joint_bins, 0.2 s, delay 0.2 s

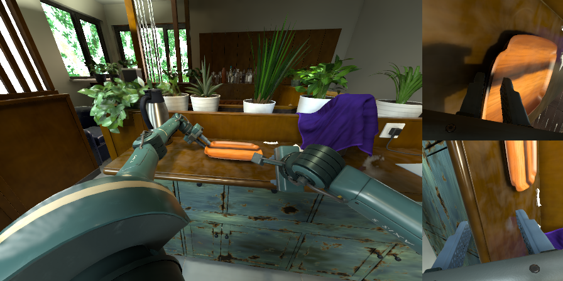R joints 83 -7 -76 87 -135 68 -44, 473 239 953, 53 57 -63, 41 48 78, 60. L joints 72 68 -57 25 -61 83 -4, 503 648 875, 60 -42 -68, 43 -54 72, 23. Torso joints 271. Head 52 25. Camera 86 72 1232, 56 71 -42, 79 -61 0

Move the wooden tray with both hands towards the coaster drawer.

128 128 128 128 128 128 128 140 132 134 128 135 126 132 133 53 128 128 128
